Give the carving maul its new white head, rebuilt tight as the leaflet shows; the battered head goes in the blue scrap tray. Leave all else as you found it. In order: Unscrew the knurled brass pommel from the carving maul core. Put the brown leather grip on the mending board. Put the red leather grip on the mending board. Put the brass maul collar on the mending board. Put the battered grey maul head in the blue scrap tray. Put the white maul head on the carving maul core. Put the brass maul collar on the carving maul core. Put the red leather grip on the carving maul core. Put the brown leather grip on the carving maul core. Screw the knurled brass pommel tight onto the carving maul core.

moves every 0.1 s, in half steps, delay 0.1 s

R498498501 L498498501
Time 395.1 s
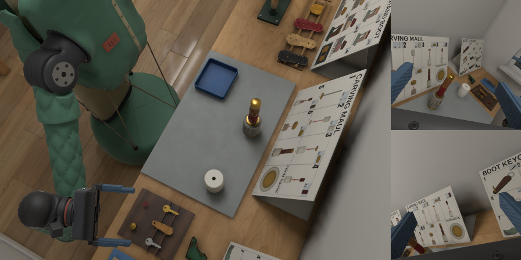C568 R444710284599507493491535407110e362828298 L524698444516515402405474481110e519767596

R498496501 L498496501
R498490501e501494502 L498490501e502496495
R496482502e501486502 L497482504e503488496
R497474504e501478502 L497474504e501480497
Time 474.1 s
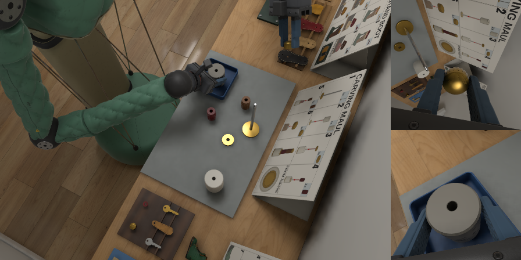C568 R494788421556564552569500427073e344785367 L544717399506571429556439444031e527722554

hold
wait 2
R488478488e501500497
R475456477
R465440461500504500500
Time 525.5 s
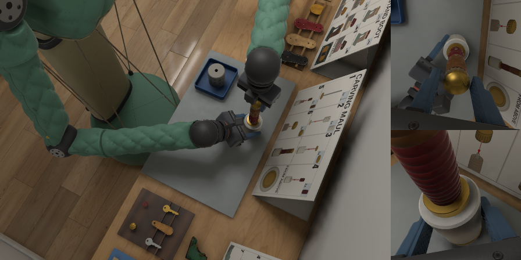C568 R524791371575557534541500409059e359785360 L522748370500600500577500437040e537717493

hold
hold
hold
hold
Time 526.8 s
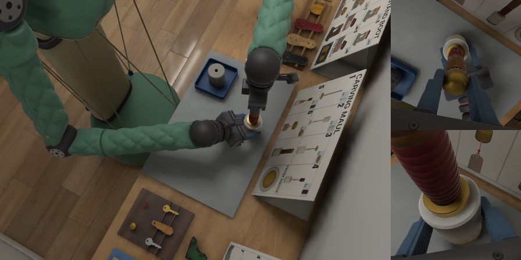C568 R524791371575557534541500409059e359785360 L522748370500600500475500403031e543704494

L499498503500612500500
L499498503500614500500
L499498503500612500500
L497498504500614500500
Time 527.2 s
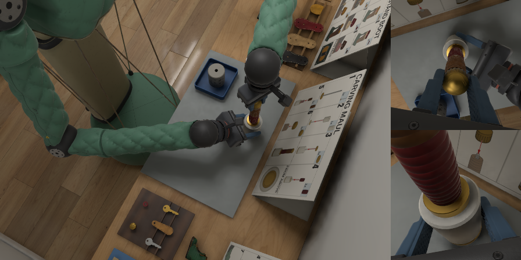C568 R524791371575557534541500409059e359785360 L522748370500600500411500454031e546696494

L497498504500614500500
L497498504500614500500
L499498503501612502500
L499498503501612502500
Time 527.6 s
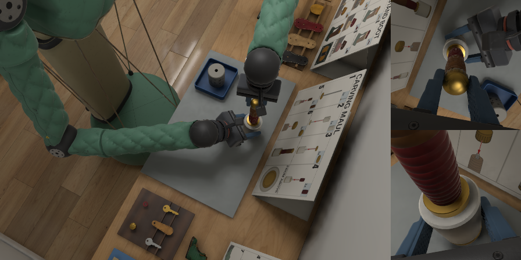C568 R524791371575557534541500409059e359785360 L522748370501600500406501534031e548690494

L499498503500612500500
L497498504500612500500
L497498504500614500500
L499498503500614500500
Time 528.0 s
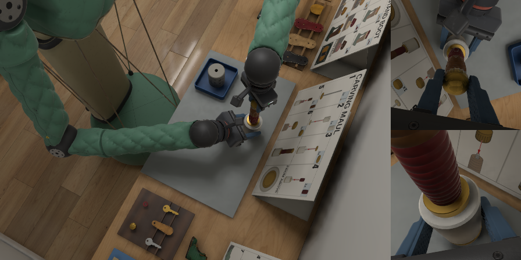C568 R524791371575557534541500409059e359785360 L522748370500600500461500592031e549684493

L499498503500614500500
L499498503502612499500
L499498503502612499500
L499498503500614500500
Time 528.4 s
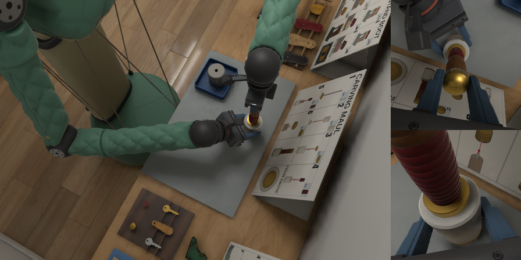C568 R524791371575557534541500409059e359785360 L522748370500600500542500591031e550679493

L497498504500612500500
L497498504502604499500
L499498503502568499500
L499498503500528500500
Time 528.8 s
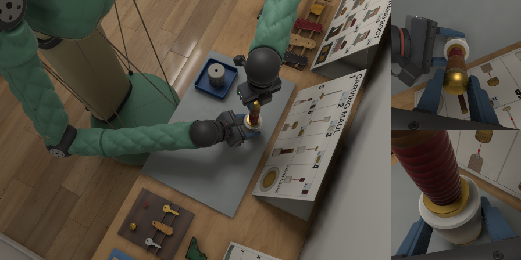C568 R524791371575557534541500409059e359785360 L522748370500600500594500533031e550675492

hold
hold
L498498501500498500510
L498498501500498500509
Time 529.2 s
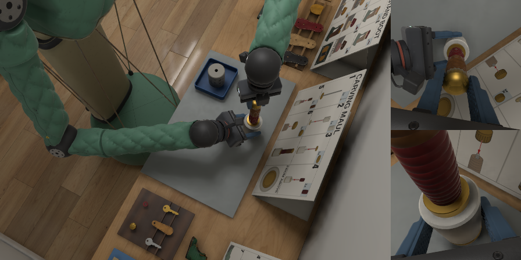C568 R524791371575557534541500409059e359785360 L522748370500600500598500521031e551674492

hold
L499496503
hold
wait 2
L499496503500454500500
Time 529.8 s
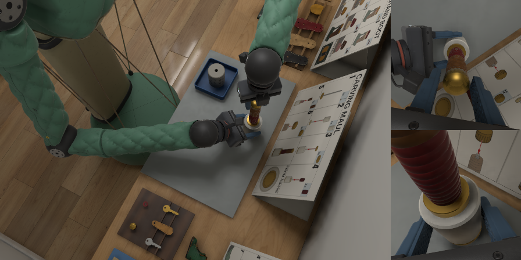C568 R524791371575557534541500409059e359785360 L522749370500600500598500522040e550675492

L499496503500408500500
L497498504500388500500
L497500504500388500500
L499498503500388500500
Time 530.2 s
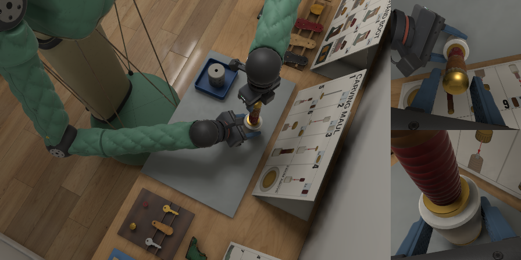C568 R524791371575557534541500409059e359785360 L522748370500600500573500568040e550677492

L499496503500388500500
L496498502500388500500
L498496501499390498500
L499498503500386500500
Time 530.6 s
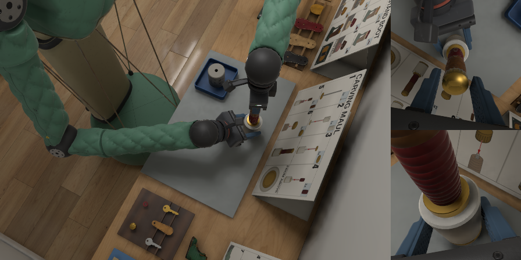C568 R524791371575557534541500409059e359785360 L522748370500600500500500600040e549682493

L499498503500388500500
L499498503500388500500
L496496502499388498500
L496498502500386500500
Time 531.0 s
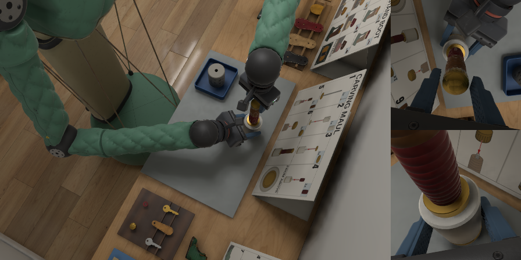C568 R524791371575557534541500409059e359785360 L522748370500600500427500568040e548688494

L499496503500390500500
L499498503500388500500
L499496503499388498500
L497498504499388498500
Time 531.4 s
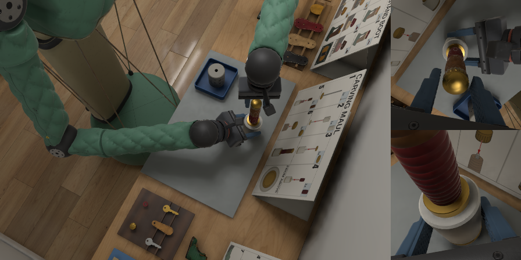C568 R524791371575557534541500409059e359785360 L522748370500600500400500491040e547694494

L499498503500388500500e489528496
L499498503500386500500
L498496501500388500500
L496498502500388500500
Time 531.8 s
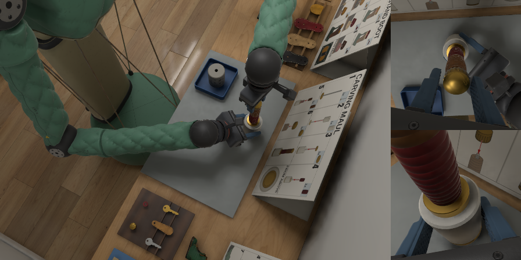C568 R524791371575557534541500409059e359784360 L522748370500600500439500420040e544700494

L499498503500386500500
L499498503500388500500
L496498502500390500500
L496498502500390500500
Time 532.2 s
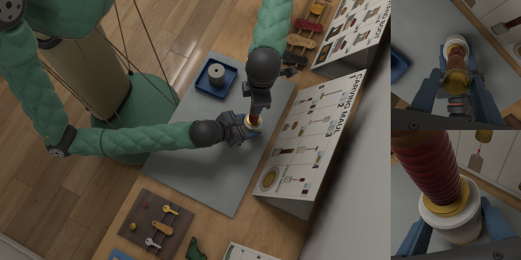C568 R524791371575557534541500409059e359784360 L522748371500600500518500402040e541708494

L498496501500396500500
L499498503502432499500
hold
hold
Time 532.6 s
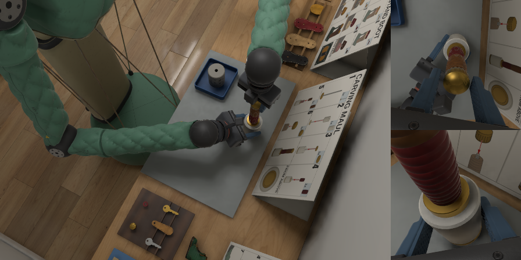C568 R524791371575557534541500409059e359784360 L522748370500600500576500435040e538716493

L499496503499500498460
hold
hold
hold
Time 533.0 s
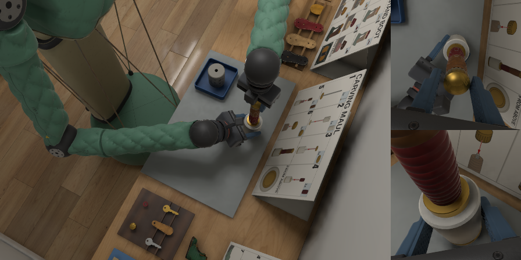C568 R524791371575557534541500409059e359784360 L522748370500600500578500437032e538716493

hold
hold
L499498503500546500500
L499498503500592500500
L499498503500612500500
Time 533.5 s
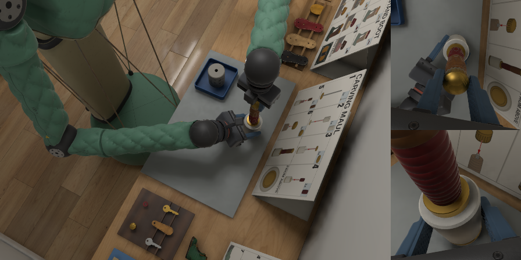C568 R524791371575557534541500409059e359784360 L522748370501600500569500428032e538715493

L497498504500614500500
L499498503500612500500
L499498503500614500500
L499498503500614500500
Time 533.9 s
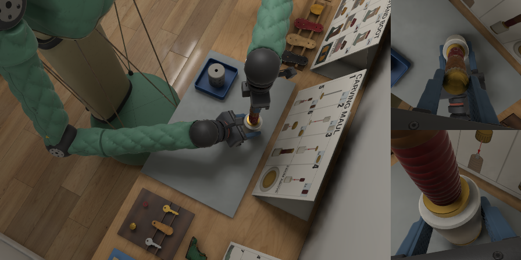C568 R524791371575557534541500409059e359784360 L522748370500600500495500400032e542706494

L497498504500614500500
L499498503500612500500
L499498503500614500500
L499498503500612500500
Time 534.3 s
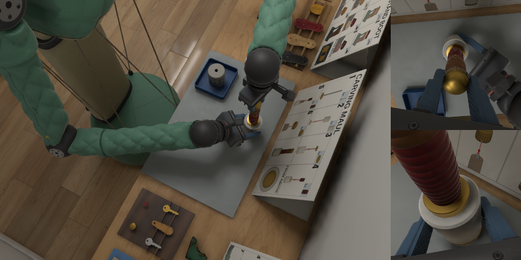C568 R524791371575557534541500409059e359784360 L522748370500600500422500437032e545698494

L497498504500612500500
L498498501500612500500
L498498501500612500500
L497498504500614500500
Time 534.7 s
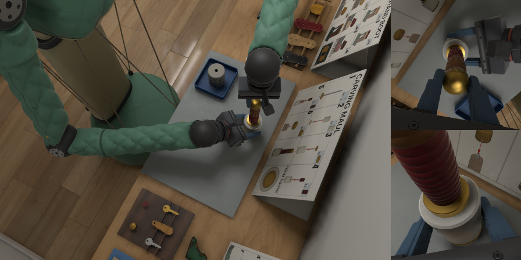C568 R524791371575557534541500409059e359784360 L522749370500600500401500514032e547691494

L497498504500614500500
L499498503502612499500
L498498501502612499500
L496498502500614500500
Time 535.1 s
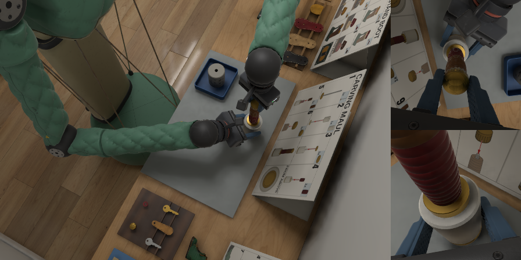C568 R524791371575557534541500409059e359784360 L522749370500600500443500582032e549685493

L497498504500612500500
L497498504500612500500
L499498503500614500500
L498498501500614500500
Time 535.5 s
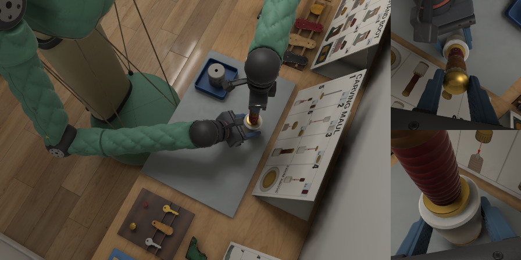C568 R524791371575557534541500409059e359784360 L522749370500600500521500598032e550680493

L499498503500614500500
L497498504500612500500
L497498504500606500500
L497498504500566500500
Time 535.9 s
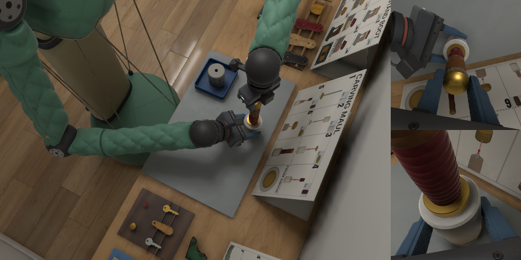C568 R524791371575557534541500409059e359784360 L522749370500600500587500549032e550675492

L499498503500526500500
hold
hold
L499498503500500500510
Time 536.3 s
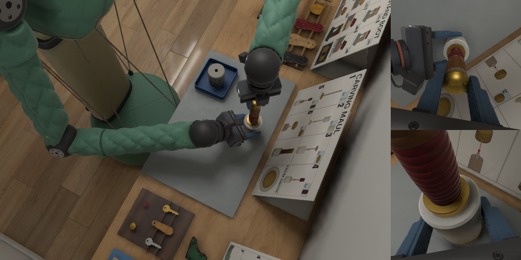C568 R524791371575557534541500409059e359784360 L522749370500600500598500522032e550674492

L499498503500500500509
hold
hold
hold
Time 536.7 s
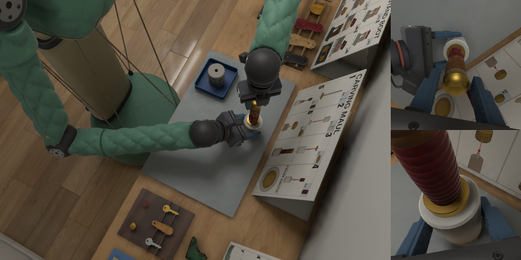C568 R524791371575557534541500409059e359784360 L522749370500600500598500522041e550674492

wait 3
L496496502500454500500
L496496502500408500500
L499498503500388500500
L499500503500388500500
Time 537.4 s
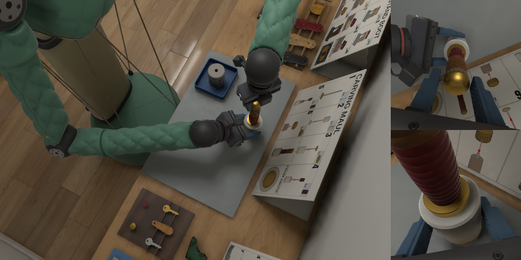C568 R524791371575557534541500409059e359784360 L522749370500600500586500552041e550676492

L499498503500386500500
L499496503500388500500
L497498504500388500500
L496498502499386498500
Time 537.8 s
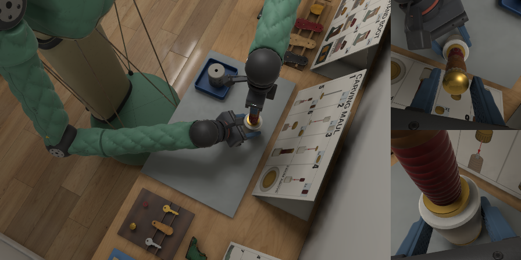C568 R524791371575557534541500409059e359784360 L522749370500600500521500598041e550681493

L499496503499386498500
L499498503500388500500
L499498503498388501500
L496498502500386500500e494526496
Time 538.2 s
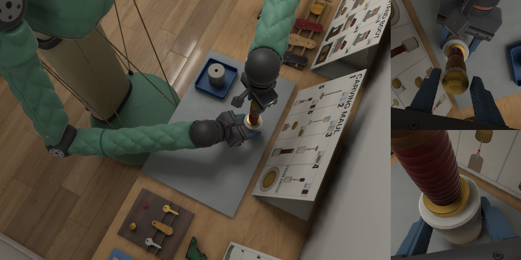C568 R524791371575557534541500409059e359784360 L522749370500600500442500581041e548686493

L499496503500386500500
L498496501499390498500
L499498503499388498500
L497498504500386500500
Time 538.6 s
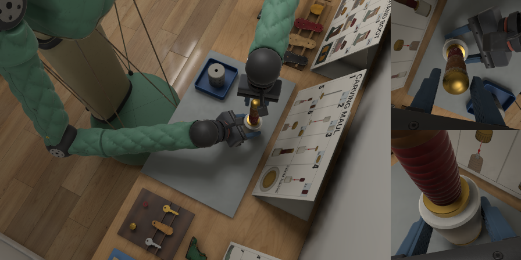C568 R524791371575557534541500409059e359785360 L522749370500600500401500512041e547691494

L499496503500388500500
L499498503500388500500
L498498501500386500500
L497498504500388500500
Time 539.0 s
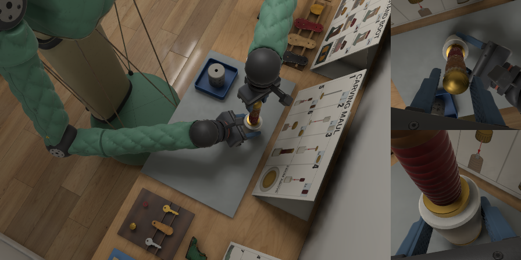C568 R524791371575557534541500409059e359785360 L522748370500600500424500434041e545698494

L498496501499386498500
L498498501500390500500
L498498501500386500500
L497498504500388500500
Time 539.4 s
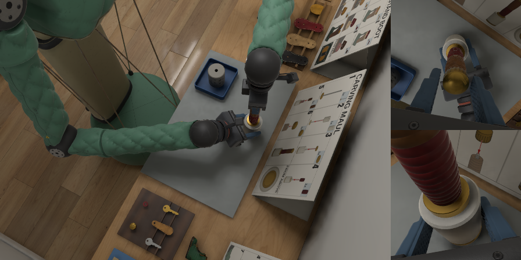C568 R524791371575557534541500409059e359785360 L522749370500600500496500400041e542706494

L497496504500388500500
L499498503500396500500
L499498503502434499500
L499498503500476500500
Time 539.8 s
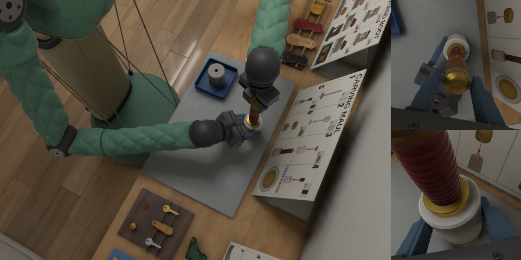C568 R524791371575557534541500409059e359785360 L522749370500600500570500429041e538715494

hold
L499498503500500500460
hold
hold
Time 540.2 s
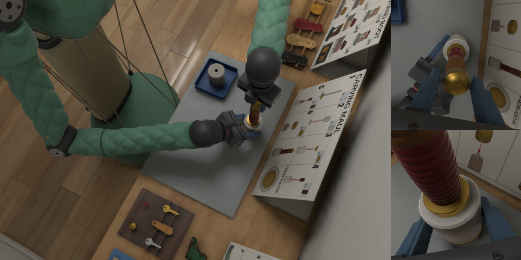C568 R524791371575557534541500409059e359785360 L522749370500600500577500437041e538716494

hold
hold
hold
L497496504499546498500
L497498504499592498500
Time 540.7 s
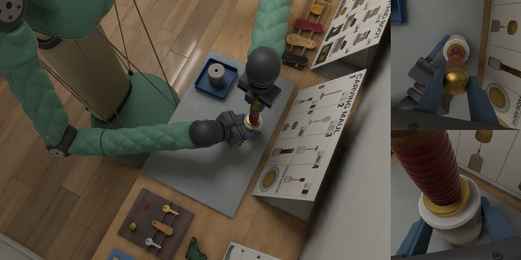C568 R524791371575557534541500409059e359785360 L522749370500600500576500434032e538716493

L499498503500612500500
L499498503500612500500
L499498503500612500500
L499498503500612500500
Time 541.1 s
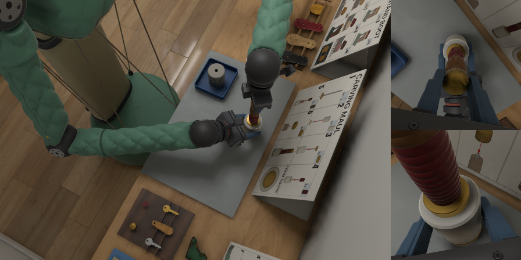C568 R524791371575557534541500409059e359785360 L522749370500600500504500400032e542708494

L498498501500614500500
L497498504500614500500
L497498504499612498500
L497498504500612500500
